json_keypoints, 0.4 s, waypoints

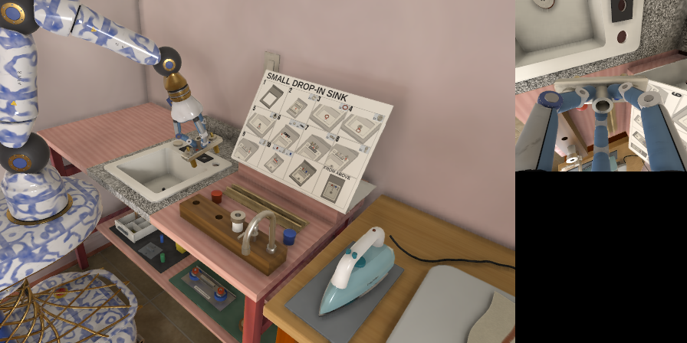R 456 -212 867, 28 -15 -95, 72 -62 31, 19, tips 0 -16 145, 16 9 146, -16 9 146. Base. Camera -181 -942 1340, 68 53 -51, 65 -76 6
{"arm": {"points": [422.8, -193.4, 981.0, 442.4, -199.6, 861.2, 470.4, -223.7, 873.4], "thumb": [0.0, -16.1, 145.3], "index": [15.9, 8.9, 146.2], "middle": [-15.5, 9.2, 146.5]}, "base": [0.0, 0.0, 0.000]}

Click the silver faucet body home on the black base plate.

{"arm": {"points": [452.5, -162.0, 982.9, 478.2, -164.3, 865.1, 487.9, -185.9, 870.1], "thumb": [0.0, 3.7, 133.8], "index": [-13.0, -5.1, 125.3], "middle": [13.6, -6.9, 125.8]}, "base": [-0.1, 0.0, 0.000]}
